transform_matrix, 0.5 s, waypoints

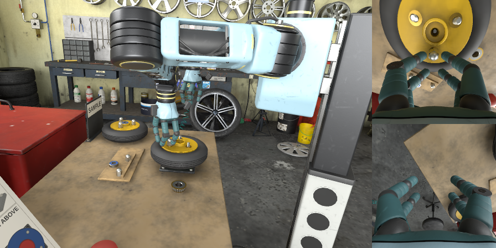R 445 -166 170, 0 0 -100, 3 100 0, 58, tips 18 -37 131, 19 37 131, -19 37 131, -19 -37 131. L 380 151 105, 0 0 -100, -84 54 0, 25, tips 19 20 131, 19 -21 132, -19 -16 130, -19 16 130. Base. Camera -8 779 426, 42 -84 -34, -89 -46 5
right matrix: -0.999 0.032 0.001 0.445 0.032 0.999 0.004 -0.166 -0.001 0.004 -1.000 0.170; gripper: 0.058; thumb: 0.018 -0.037 0.131; index: 0.019 0.037 0.131; middle: -0.019 0.037 0.131; ring: -0.019 -0.037 0.131
left matrix: -0.537 -0.844 -0.003 0.380 -0.844 0.537 -0.001 0.151 0.002 0.002 -1.000 0.105; gripper: 0.025; thumb: 0.019 0.020 0.131; index: 0.019 -0.021 0.132; middle: -0.019 -0.016 0.130; ring: -0.019 0.016 0.130
base: 0.000 0.000 0.000

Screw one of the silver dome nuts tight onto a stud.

right matrix: -0.999 0.032 0.002 0.445 0.032 0.999 0.004 -0.166 -0.001 0.004 -1.000 0.171; thumb: 0.019 -0.038 0.131; index: 0.019 0.038 0.131; middle: -0.019 0.038 0.131; ring: -0.019 -0.038 0.131
left matrix: 0.646 -0.763 -0.001 0.359 -0.763 -0.646 -0.003 0.150 0.002 0.003 -1.000 0.105; thumb: 0.018 0.020 0.131; index: 0.019 -0.021 0.131; middle: -0.019 -0.020 0.131; ring: -0.019 0.020 0.131
